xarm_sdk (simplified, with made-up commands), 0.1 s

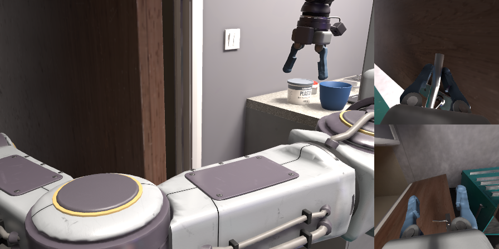R 324 -166 1190, 6 7 -100, -100 -4 -6, 72. L 409 386 1018, 41 -71 -58, 3 -62 78, 14. Base. Camera -87 568 1332, 70 -64 -32, -67 -74 0
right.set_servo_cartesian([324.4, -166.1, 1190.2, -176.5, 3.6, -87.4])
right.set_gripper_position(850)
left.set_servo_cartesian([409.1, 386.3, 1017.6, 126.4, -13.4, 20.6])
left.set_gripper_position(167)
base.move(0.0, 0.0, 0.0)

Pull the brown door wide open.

right.set_servo_cartesian([324.8, -166.6, 1190.5, -176.6, 3.5, -87.4])
left.set_servo_cartesian([414.5, 422.9, 1014.5, 126.0, -13.8, 17.7])
left.set_gripper_position(0)
base.move(-0.2, 0.0, 0.0)
